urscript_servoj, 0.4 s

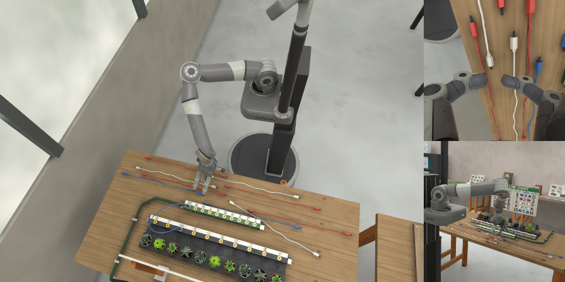R joints -17 75 62 108 116 -73 -115, 288 454 83, 4 -2 -100, 25 97 -1, 20, tips 0 -23 158, 30 124 157, 0 21 160, -30 125 157. Torso joints 905. Base. Camera -3 1033 1547, 19 -47 -86, -97 -23 -9
servoj([-0.2960, 1.3084, 1.0905, 1.8895, 2.0246, -1.2739, -2.0094])
rq_move(221)
set_thumb([0.000, -0.023, 0.158])
set_index([0.030, 0.124, 0.157])
set_middle([0.000, 0.021, 0.160])
set_ring([-0.030, 0.125, 0.157])
set_torso([0.905])
set_base([0.000, 0.000, 0.0000])

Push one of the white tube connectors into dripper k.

servoj([-0.3016, 1.3787, 1.0770, 1.8393, 2.0601, -1.3238, -2.2219])
set_ring([-0.030, 0.124, 0.157])
set_base([0.000, 0.000, -0.0001])
